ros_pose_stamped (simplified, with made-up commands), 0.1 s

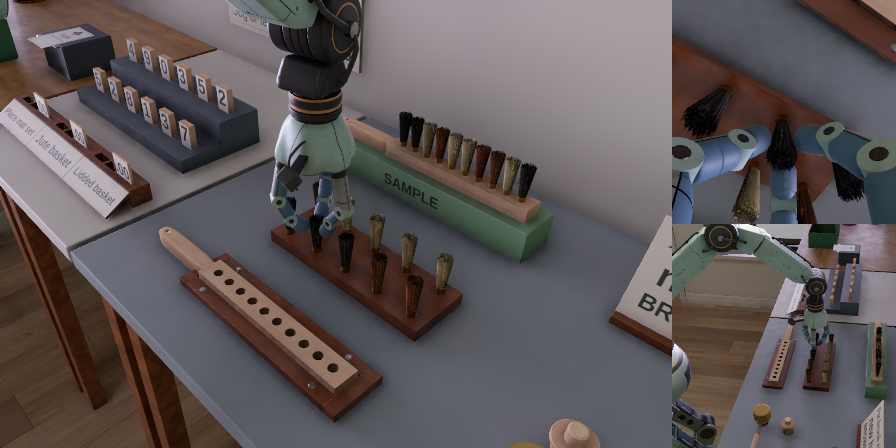R 538 -108 68, 0 0 -100, 43 90 0, 18, tips 0 -18 146, 14 8 146, -14 8 146. Base. Camera -11 -342 507, 75 28 -60, 36 -93 1
pose: {position: {x: 0.5381, y: -0.1085, z: 0.0676}, orientation: {x: -0.219, y: -0.976, z: -0.001, w: 0.003}}
gripper: {position: 0.0182}
thumb: {thumb_x: 0.0000, thumb_y: -0.0184, thumb_z: 0.1465}
index: {index_x: 0.0144, index_y: 0.0079, index_z: 0.1463}
middle: {middle_x: -0.0145, middle_y: 0.0080, middle_z: 0.1463}
base: {forward: 0.0000, left: 0.0000, turn_left: 0.000}

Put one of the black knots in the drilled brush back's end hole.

pose: {position: {x: 0.5381, y: -0.1085, z: 0.0696}, orientation: {x: -0.219, y: -0.976, z: -0.001, w: 0.002}}
gripper: {position: 0.0011}
thumb: {thumb_x: 0.0000, thumb_y: -0.0134, thumb_z: 0.1465}
index: {index_x: 0.0104, index_y: 0.0059, index_z: 0.1463}
middle: {middle_x: -0.0105, middle_y: 0.0060, middle_z: 0.1463}
base: {forward: -0.0003, left: -0.0001, turn_left: 0.000}
